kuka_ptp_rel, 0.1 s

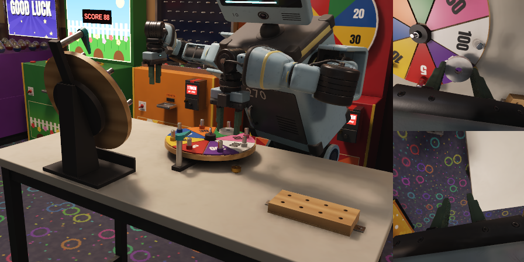R joints 146 99 -93 131 -77 110 -74, 302 -445 1005, 0 0 -100, 94 33 0, 34. L joints 122 34 -84 116 95 -96 94, 434 118 952, 0 0 -100, -21 98 0, 49. Torso joints 380. Base. Camera 1312 956 1304, -64 -71 -29, -75 66 3

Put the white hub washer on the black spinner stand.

R: PTP_REL {A1 -0.03, A2 -0.05, A3 -0.03, A4 0.03, A5 -0.01, A6 -0.04, A7 0.07}
L: PTP_REL {A1 0.21, A2 -3.68, A3 -0.13, A4 -1.73, A5 0.45, A6 0.40, A7 1.45}
L: GRIP(39.2)
